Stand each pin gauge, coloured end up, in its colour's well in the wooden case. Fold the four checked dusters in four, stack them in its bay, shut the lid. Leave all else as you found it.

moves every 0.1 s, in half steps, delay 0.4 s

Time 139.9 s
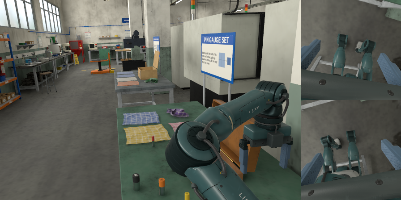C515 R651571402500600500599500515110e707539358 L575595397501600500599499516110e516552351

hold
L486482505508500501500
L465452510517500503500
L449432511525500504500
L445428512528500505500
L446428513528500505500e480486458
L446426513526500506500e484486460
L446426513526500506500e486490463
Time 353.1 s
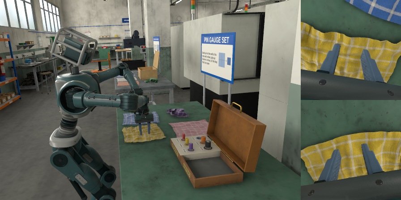C515 R483651592500600500402500479040e470576521 L471651647500600500598500520041e443560707

R502518499 L500518500
R500506500
hold
hold
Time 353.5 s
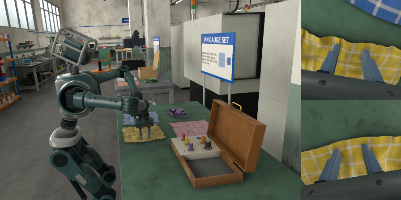C515 R483657591500600500402500479040e470579522 L471657647500600500598500520041e444564706

R500502500 L500502500
R500504500 L500504500
R500506500 L500506500
R500506500 L500506500
R500506500 L500506500
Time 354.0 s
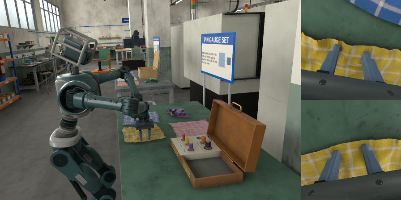C515 R483659591500600500402500479040e470580522 L471658647500600500598500520041e444565705

R500508500 L501506502
L501508502
R500506500
L500506500
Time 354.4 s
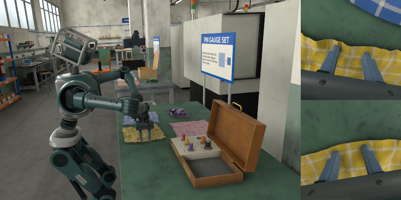C515 R483659591500600500402500479040e470580522 L471659646500600500598500520041e444565705

hold
hold
R500506500500500500490 L501506502500500500490
R500506500500500500490 L501506502500500500490
R500504500500500500490 L500506500500498500490
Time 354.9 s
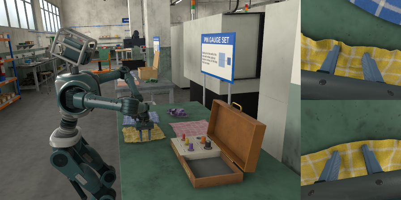C515 R483659591500600500402500479040e470580522 L471659646500600500598500520041e444565705

R500506500502500499490 L500506500500498500490
R500506500502500499490 L500506500500500500490
R502506499500500500490 L498506501500500500490
R502506499498500501490 L498506501500500500490
R500506500500500500494 L501506502500500500494
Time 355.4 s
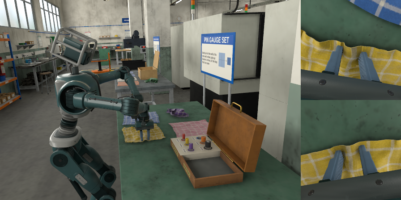C515 R483659592501600500402501478021e470581522 L471659646500600500598500521021e444566705

R500506500500500500495 L501506502500500500495
hold
hold
hold
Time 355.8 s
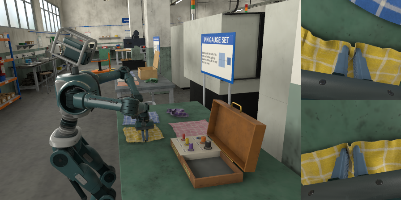C515 R483659592501600500402500478004e470581522 L471659646500600500598500521004e444566705

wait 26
L500508503
hold
hold
L500506503
hold
hold
hold
hold
hold
hold
hold
L501508502
hold
hold
R500500497 L498500501
R500494497 L498494501
R499486498501502502500 L498488501502500499500
R500480500 L500480500
R504470499 L506470501500502500500
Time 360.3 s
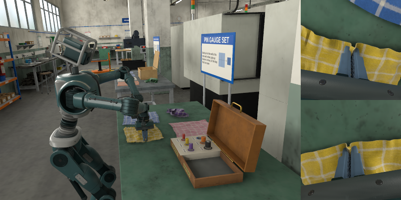C515 R483659592501600500402500478003e470580522 L471659646500600500598500521003e444566706

R509460499500502500500 L511460502
R510454500 L514454502500502500500
R511454502500502500500 L514452502
R511454502498502501500 L516452501
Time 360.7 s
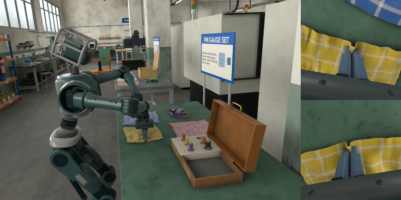C515 R483656591500600500402500479003e470579521 L471656647500600500598500521003e443563706

R516452501 L517452503500502500500
R521454502500502500500 L525454504
R529454504 L535454508500502500500
R534454503500502500500 L539454507
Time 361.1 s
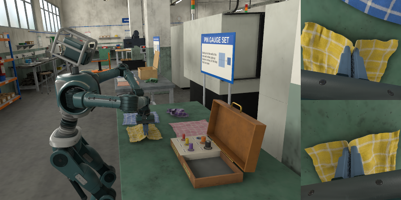C515 R486647591500600500402500481003e470574520 L474646647500600500598500519003e442559707

R537452504 L541452506500502500500e502478489
R535454505500502500500 L539452507500502500500
R534454503 L540454509500504500500
R535454505500502500500 L540454509
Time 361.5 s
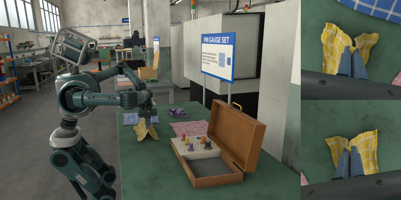C515 R491637592500600500402500482003e470570521 L480636648501600500598499518003e441555707

R532456504 L536456506
R521472502 L524472503
hold
L501500502
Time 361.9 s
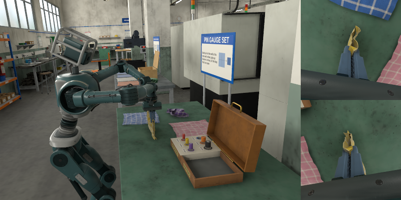C515 R498627592499600500401499483003e471565524 L489626650500600500599500516003e441552705

hold
hold
hold
hold
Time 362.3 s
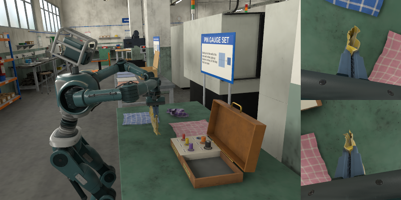C515 R502622593499600500401499484003e471564525 L493621650500600500599500515003e442551704

hold
hold
hold
hold
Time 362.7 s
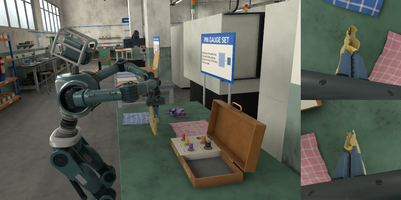C515 R502622593499600500401499484003e471564525 L493621651501600500599499515003e442551704

hold
hold
hold
hold
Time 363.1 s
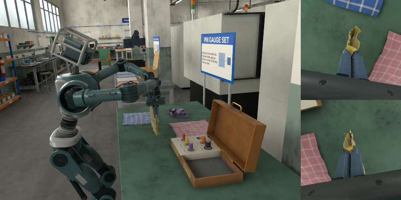C515 R502622593499600500401499484003e471564525 L493621651501600500599499516003e442551704

hold
hold
hold
hold
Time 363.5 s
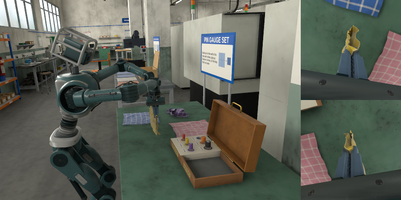C515 R502622593499600500401499484003e471564525 L493621651501600500599499516003e442551704

hold
hold
hold
hold
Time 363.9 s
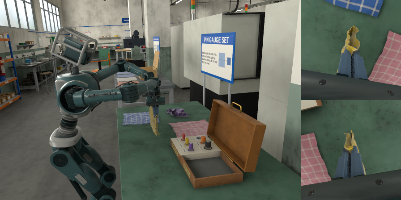C515 R502622593499600500401499484003e471564525 L493621651501600500599499516003e442551704

R492512499 L492512499500502500500
R482526495499502498500 L483526500
R478532493 L478532500500500503500
R478530493499500498500 L478530500
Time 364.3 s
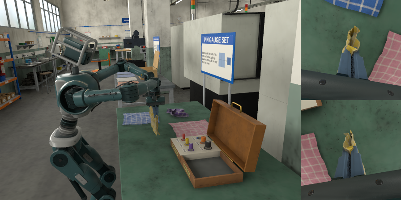C515 R502622593500600500401500484003e471564525 L493621650501600500599499515003e442551704

R474530494500500497500 L474530498500500497500
R469530495501500494500e493502480 L471530496500500493500
R467528494501500492500 L467528494501500492500
R469526495501500492500 L468528496501500492500
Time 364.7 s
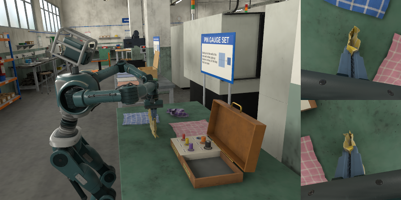C515 R497628592501600500401501484003e470566523 L488628651500600500599500515003e441553705

R469528495503500493500 L469528495501500492500e493496507
R469528495501500492500 L469528495501500492500
R469528495501500492500 L469526495501500492500
R472526495500500490500 L472524495500500490500
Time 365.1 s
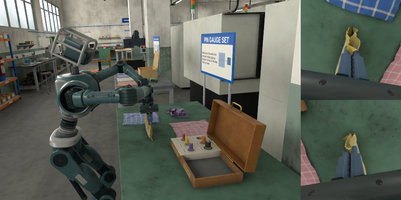C515 R491634591506600501401506484003e469567519 L482633650505600501599495515003e439554708

R475526496502500489500 L475524496502500489500
R475526496502500489500 L475524496502500489500
R475524496502500489500 L475526496502502489500
R473524497502500489500 L476526497502500489500
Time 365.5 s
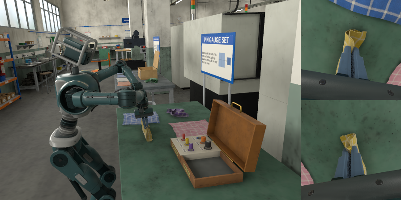C515 R485640590512599501402512484003e468570517 L476639649512599502598488515003e438554710

R473524497502500489500 L473526497504500488500
R474524494502500489500 L475524496502500486500
R474524494502500489500 L475522496501500487500
R473522497502500489500 L473520497502500489500
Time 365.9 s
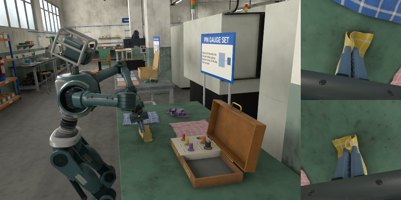C515 R479645589522598503404522485003e468572515 L470645648521598503597479515003e439556710

R473522497502500489500 L473520497502500489500
R472520495501500487500 L472520495502500489500
R474520494501500487500 L472522495502500489500
R472520495502500489500 L473520497504500488500e515520487
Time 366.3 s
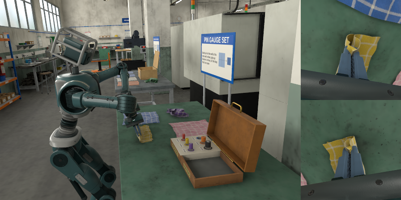C515 R473650588530595504406530485003e468576515 L464649647530595504594470514003e440559710

R471522493502500489500 L471520496504500488500
R469518495502500489500 L471518493502500489500
R481512497 L481512497
R493504500
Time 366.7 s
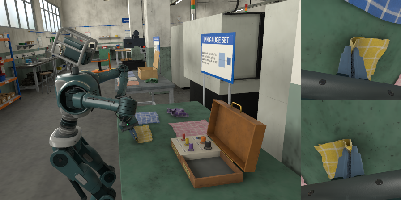C515 R468654587537593505409538485003e468580516 L459653646537593506592463514003e442564708

R500500500500500500500
L500500500
R500500500500500500512 L500500500500500500512
hold
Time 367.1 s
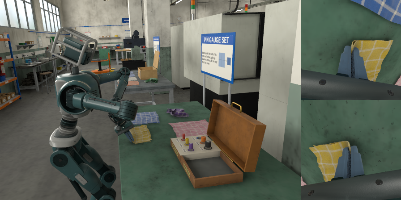C515 R464657587542591506411542486003e468584517 L455656646541591506590458513003e444568706

hold
hold
hold
hold
R494478499499500508500e502476496 L494480499499500508500
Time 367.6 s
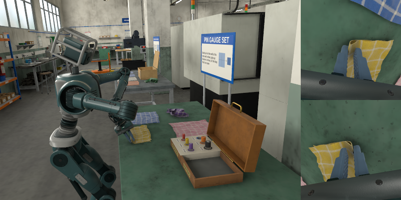C515 R464657587542591506411542486015e468584517 L455656646541591506590458513015e444568706

R489456498497500519500e501458487 L490460497495500518500
R485446496497500524500e496454483 L487450495496500522500
R485452496496500522500e497458485 L487454495496500522500
R492470499498498514500 L492472496498500514500
L497490500
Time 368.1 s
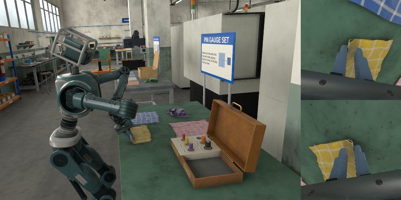C515 R462651586534594505407534485015e468580516 L453650645534594505593466514015e442564708

R500500500
L500500500
R498498501500498500535 L501498502500502500500
R500490510498486501500 L504490509501510502500
